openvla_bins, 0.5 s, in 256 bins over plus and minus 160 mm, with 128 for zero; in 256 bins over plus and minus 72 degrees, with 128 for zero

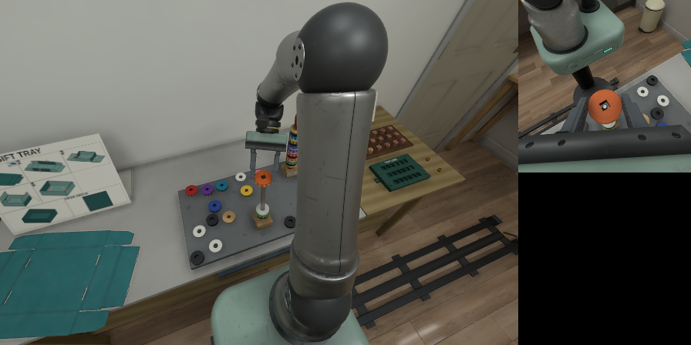R 12 9 628, -8 99 14, -99 -9 8, 50. Base. Head -19 52. Camera 818, 0 -61 -79

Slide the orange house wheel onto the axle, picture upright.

128 155 163 128 128 128 94 128 128 128 128 128
